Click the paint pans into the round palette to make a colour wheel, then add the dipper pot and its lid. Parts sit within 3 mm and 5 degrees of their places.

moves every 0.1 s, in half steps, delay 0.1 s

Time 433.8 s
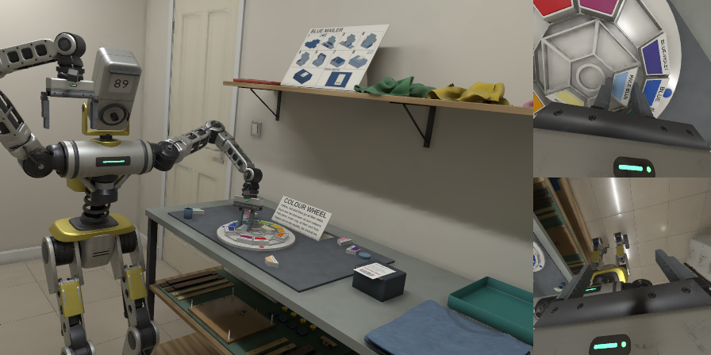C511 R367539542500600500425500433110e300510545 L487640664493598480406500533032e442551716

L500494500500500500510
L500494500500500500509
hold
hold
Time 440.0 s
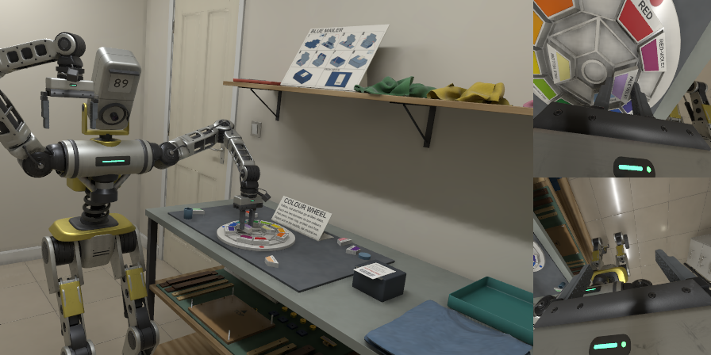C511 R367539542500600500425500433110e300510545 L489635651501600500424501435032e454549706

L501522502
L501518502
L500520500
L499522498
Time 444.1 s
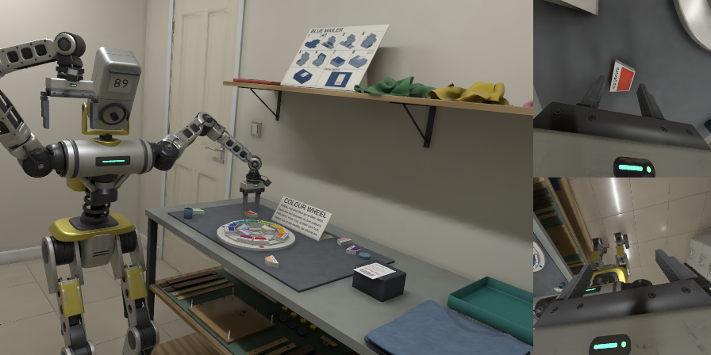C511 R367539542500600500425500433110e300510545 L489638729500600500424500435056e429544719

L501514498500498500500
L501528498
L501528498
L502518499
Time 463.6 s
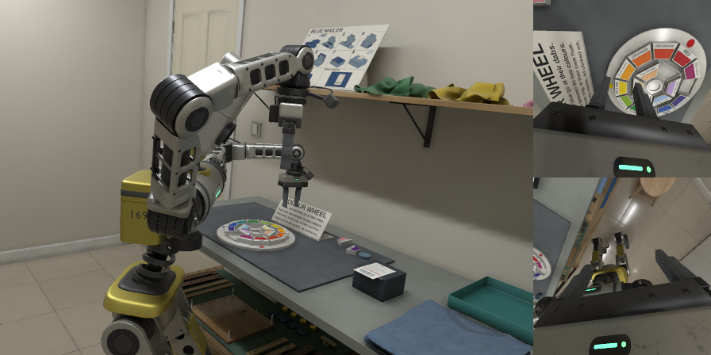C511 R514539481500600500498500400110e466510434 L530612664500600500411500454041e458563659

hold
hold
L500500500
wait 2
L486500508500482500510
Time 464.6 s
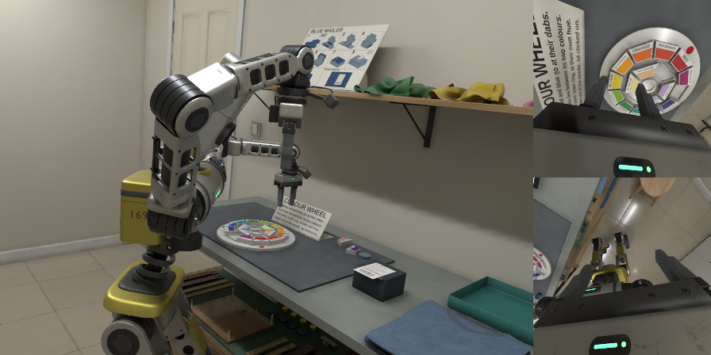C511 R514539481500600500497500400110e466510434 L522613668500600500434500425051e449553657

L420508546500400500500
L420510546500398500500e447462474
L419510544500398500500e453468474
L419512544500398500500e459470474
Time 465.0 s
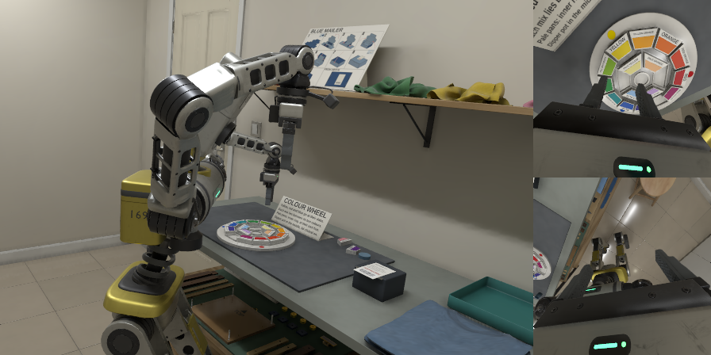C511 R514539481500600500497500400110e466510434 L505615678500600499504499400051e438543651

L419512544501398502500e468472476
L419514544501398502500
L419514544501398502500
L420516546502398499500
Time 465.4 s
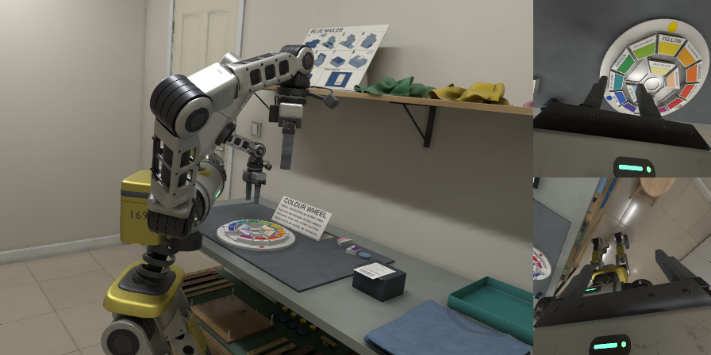C511 R514539481500600500497500400110e466510434 L487618688500600499573499432051e432538647

L420516546502398499500
L419516544500398500500
L419516544501398502500e495500497
L419518544501398502500
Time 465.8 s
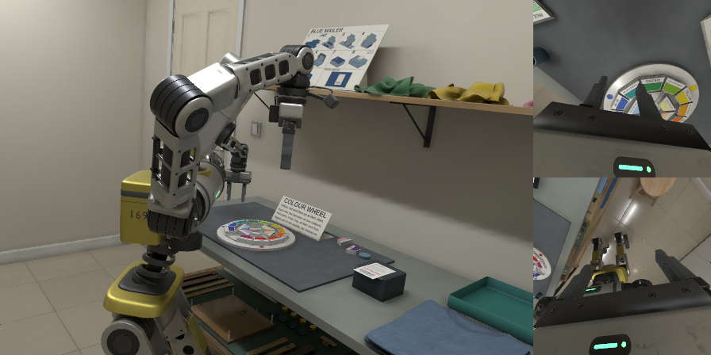C511 R514539481500600500497500400110e466510434 L469621698501600500600499503051e430536645

L419520544500398500500
L419520544500398500500
L419520544501400502500
L420520546501400502500
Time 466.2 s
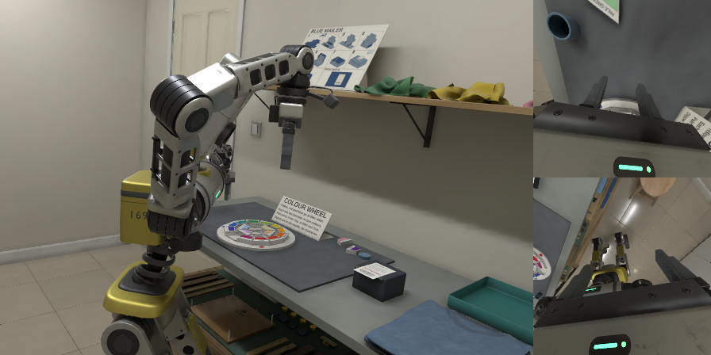C511 R514539481500600500497500400110e466510434 L451626707501600500569500572051e432539647

L422524546500400500500e506538521
L425532543500402500500e503550524
L430538539500410500500
L446540530501432502500
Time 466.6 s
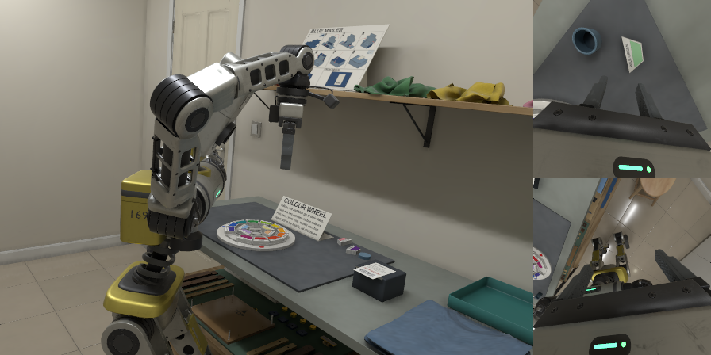C511 R513539481500600500497500400110e466510434 L434632717501600500502500600051e433549652

L464538521501454502500
L482524509501478502500
hold
hold
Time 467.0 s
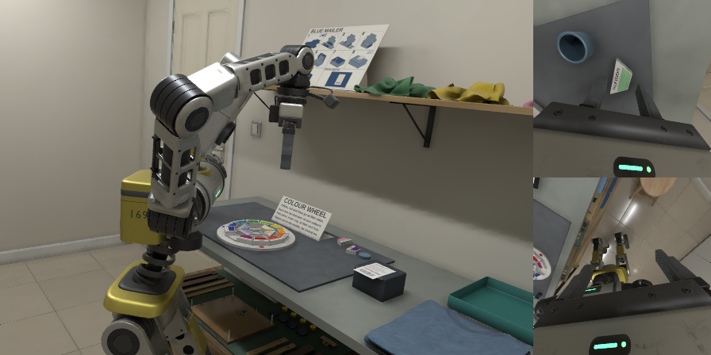C511 R514539481500600500497500400110e466510434 L428638721500600500473500596051e434556654

L500500500500500500500
hold
hold
L502514499
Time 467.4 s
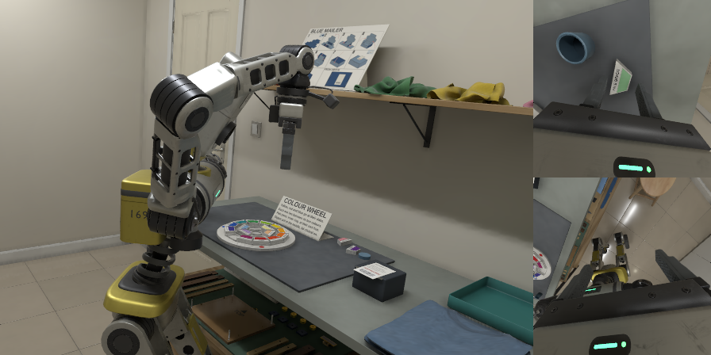C511 R514539481500600500497500400110e466510434 L428638721500600500473500596051e434556654

L504528499
L504528501
L502518499
L499508498
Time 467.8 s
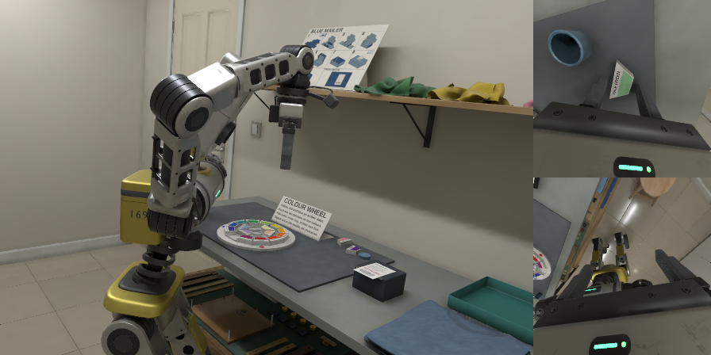C511 R514539481500600500497500400110e466510434 L428643721500600500473500596051e435559655

hold
hold
L500500500502500499460
L500500500502500499460
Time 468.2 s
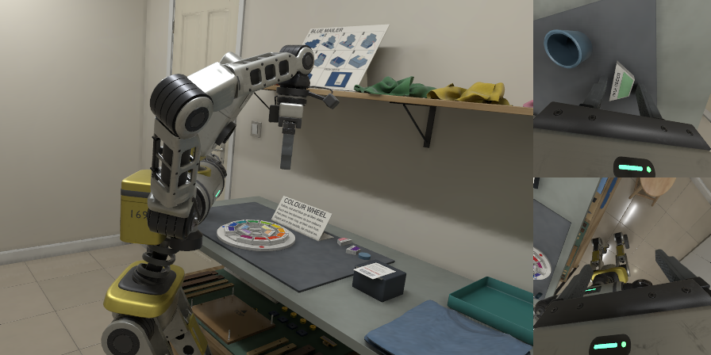C511 R514539481500600500497500400110e466510434 L428644720500600500473500596039e435559655

L500500500500500500461
hold
L501500502
hold
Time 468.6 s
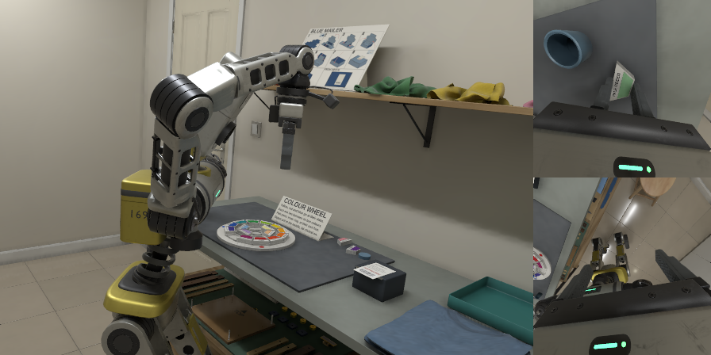C511 R514539481500600500497500400110e466510434 L428644720500600500473500596032e435559655

L500500500
hold
hold
L498476501
L501454498500502500500
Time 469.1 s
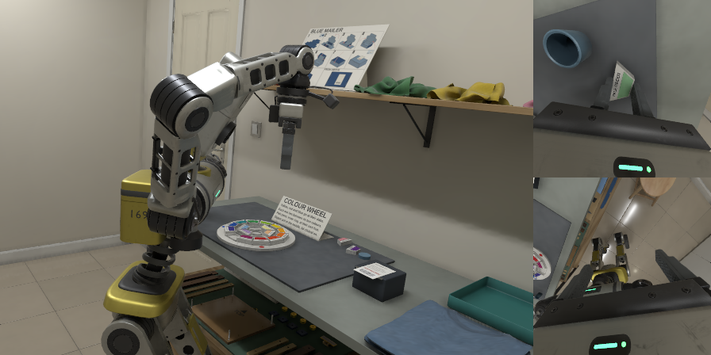C511 R514539481500600500497500400110e466510434 L428642721500600500473500596032e435558655

L512448490500516500500
L527454480500536500500
L547466468500562500500
L562478457500584500500e484450475
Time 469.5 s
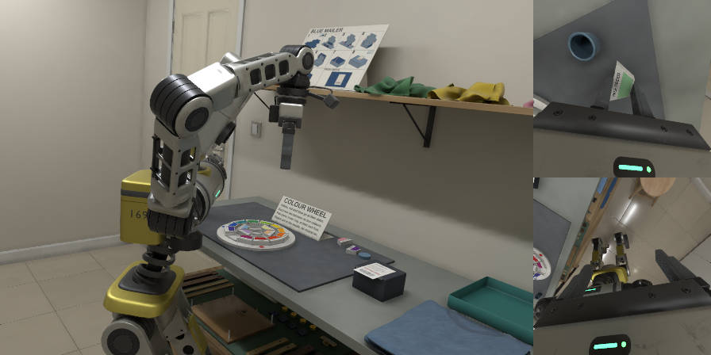C511 R514539481500600500497500400110e466510434 L434632716500600501500499600032e433546651

L571490450498596501500
L573496450498598499500
L573500450499598498500
L573500450499598498500
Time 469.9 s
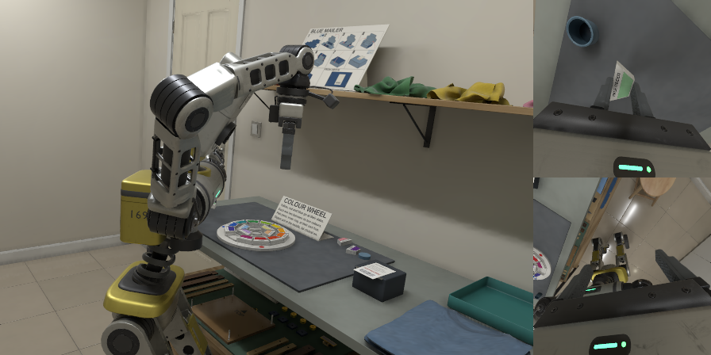C511 R514539481500600500497500400110e466510434 L450631705500600500567500574032e431539646

L573500450500598500500e489492491
L573500450500598500500
L573500450498598501500
L573500450498598501500
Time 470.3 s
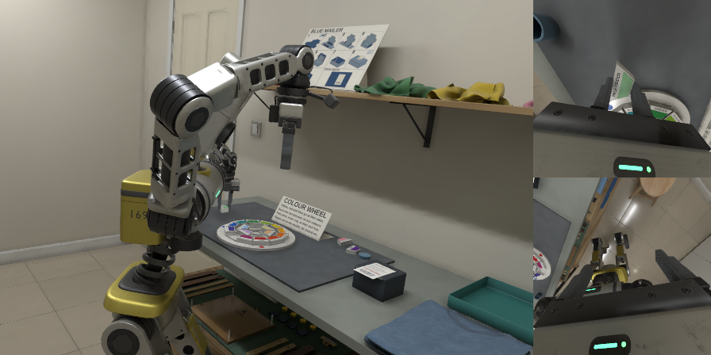C511 R513539481500600500497500400110e466510434 L466630694500600500600500509032e430537645

L573502450498598499500
L573502450499598498500e503516510
L573500450500598500500e506518513
L571500450500598500500e513520515
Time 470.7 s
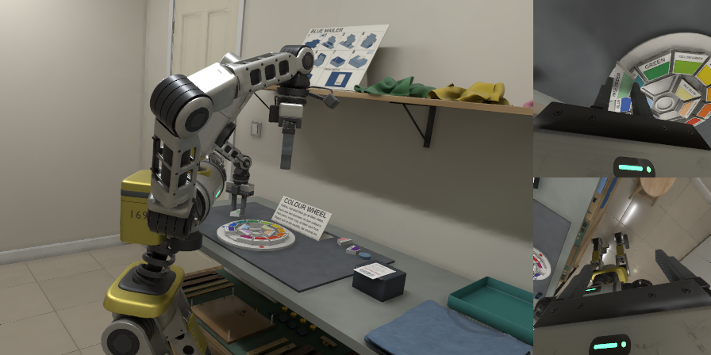C511 R513539481500600500497500400110e466510434 L482631683500600500579501439032e431539647

L569502453498594501500
L564504456498586501500
L549504467499566498500
L531508476499544498500
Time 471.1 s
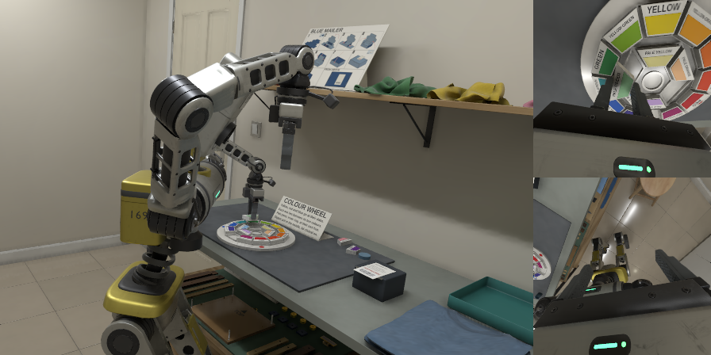C511 R514539481500600500497500400110e466510434 L495631674500600500527500404032e435544651

L516514489500522500500
L505520496
L500514500
hold
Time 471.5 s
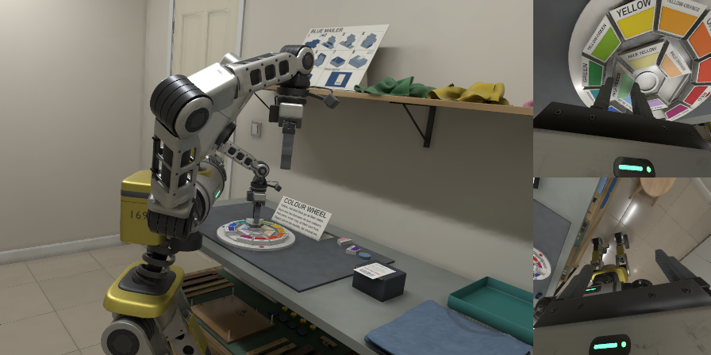C511 R514539481500600500497500400110e466510434 L497635673499600500518500402032e437545652

hold
L499512502
L499522502
L498522501
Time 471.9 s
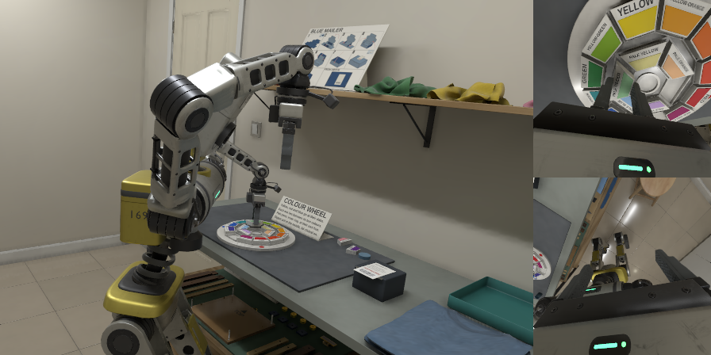C511 R514539481500600500497500400110e466510434 L497637673500600500518500402032e438546652

L498518501
L500518500
L500522500
L500524500
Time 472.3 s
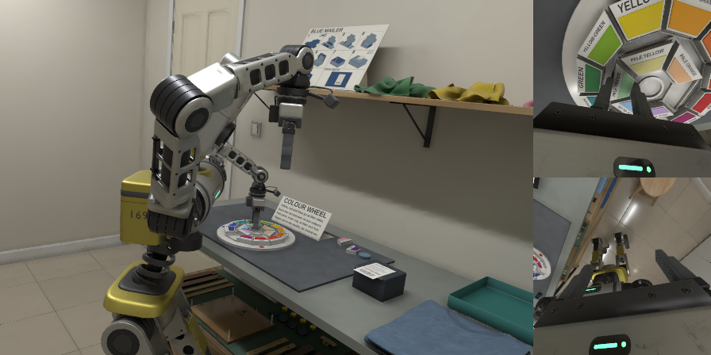C511 R513539481500600500497500400110e466510434 L497640673500600500518500402032e439547653

L500534500
L500534500
L500530500
L500516500498500501500
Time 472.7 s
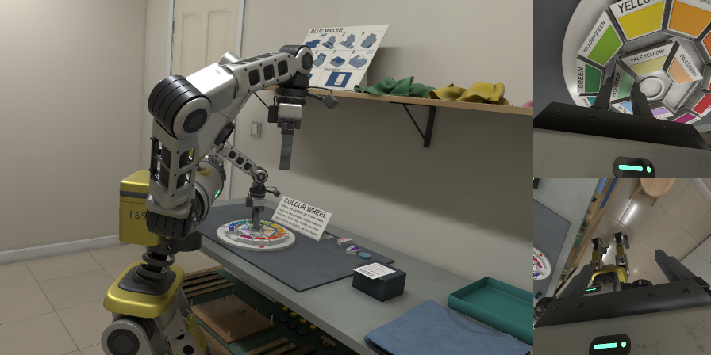C511 R513539480500600500497500400110e466510434 L497640673500600501518501402032e440547653

L500500500
L500496500
hold
hold
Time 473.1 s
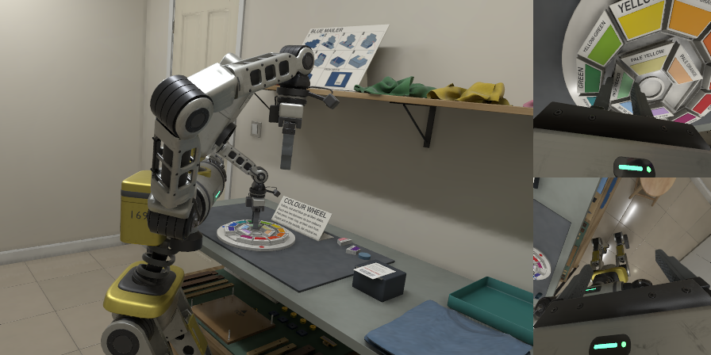C511 R514539481500600500497500400110e466510434 L497640673500600500518500402032e439546653

hold
L500496500498500501510
L500496500498500501509
hold
hold
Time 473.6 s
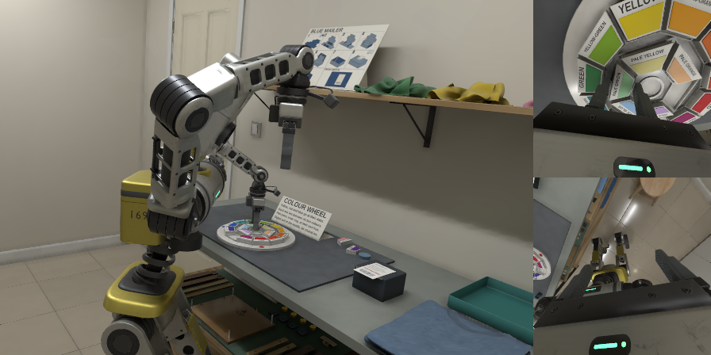C511 R514539481500600500497500400110e466510434 L497639673500600500518500402041e439546653

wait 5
L499500498
hold
hold
hold
L500458500e481490491
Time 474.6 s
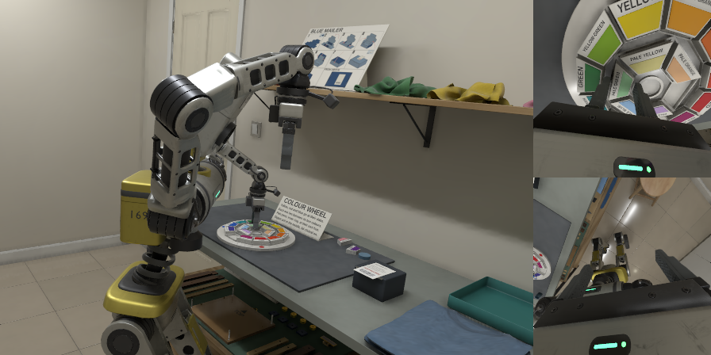C511 R514539481500600500497500400110e466510434 L497640673500600500518500402041e439546653

L500410500500500500510e470478482
L500374500e464470475
L504366499500500500500e470472475
L522408498501496498500
